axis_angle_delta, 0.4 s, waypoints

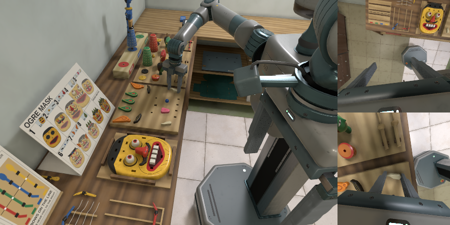R 407 -416 18, 0 0 -100, -80 60 0, 51. L 377 434 469, 0 0 -100, 0 -100 0, 128. Base. Camera 564 604 795, -9 -73 -68, -99 11 2

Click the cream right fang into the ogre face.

right position: 1.5 4.0 4.5; rotation: 0.16 -0.99 -0.06 0.1; gripper: 4.1
left position: 0.0 0.0 0.0; rotation: -0.87 0.50 0.02 0.1
base: 0.0 0.0 0.0
